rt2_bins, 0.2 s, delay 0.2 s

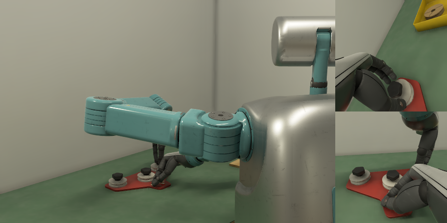R 457 315 18, -7 66 -75, 99 12 1, 0, tips 18 42 124, 17 51 125, 6 45 63. L 593 275 44, -1 0 -100, -100 8 1, 44, tips 15 -17 124, 24 -76 125, 6 -77 125. Base. Camera -842 562 550, 95 -21 -23, -22 -98 -1

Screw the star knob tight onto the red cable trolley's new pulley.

0 128 128 128 128 128 128 255 128 128 128 128 128 128 128 128 128 128 128 128 127 128 212 138 128 128 128 128 128 128 128 128 128 128 128 128
